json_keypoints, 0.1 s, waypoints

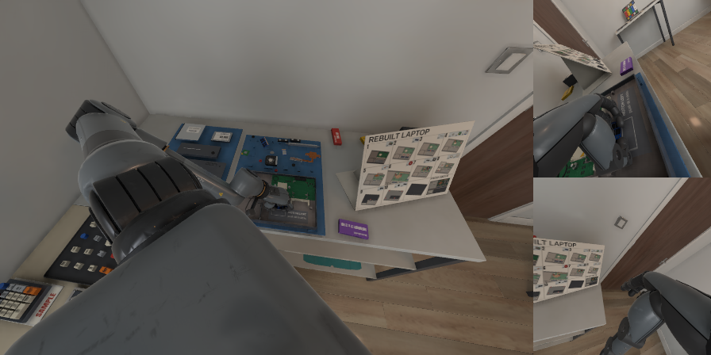R 581 -242 430, 0 0 -100, 100 0 0, 96, tips 17 -13 122, 29 106 123, 6 107 125, -18 107 121. L 337 243 18, 2 -3 -100, -81 58 -4, 7, tips 18 -30 108, 25 -63 109, 6 -43 75, -13 -40 67. Base. Head 48 55. Camera 98 53 662, 39 43 -82, 74 -68 0
{"right": {"points": [580.7, -242.3, 549.9, 522.7, -242.3, 429.9, 638.7, -242.2, 429.9], "thumb": [16.8, -12.7, 121.9], "index": [29.1, 106.0, 123.5], "middle": [5.6, 107.0, 124.6], "ring": [-18.0, 106.8, 121.1]}, "left": {"points": [334.6, 246.9, 138.3, 326.2, 250.8, 17.9, 348.1, 235.3, 18.8], "thumb": [17.6, -29.9, 107.5], "index": [25.4, -63.0, 108.8], "middle": [5.6, -43.5, 74.9], "ring": [-13.1, -40.3, 66.5]}, "base": [0.0, 0.0, 0.000], "head": [0.829, 0.954]}

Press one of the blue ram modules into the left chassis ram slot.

{"right": {"points": [581.6, -241.4, 549.1, 523.6, -241.4, 429.2, 639.6, -241.3, 429.1]}, "left": {"points": [332.1, 244.1, 146.8, 322.3, 249.3, 26.5, 345.8, 232.6, 27.3], "thumb": [17.4, -28.6, 108.4], "index": [25.2, -63.2, 108.9], "middle": [5.6, -43.2, 74.9], "ring": [-13.1, -39.5, 66.5]}, "base": [-0.1, 0.0, 0.001], "head": [0.816, 0.950]}
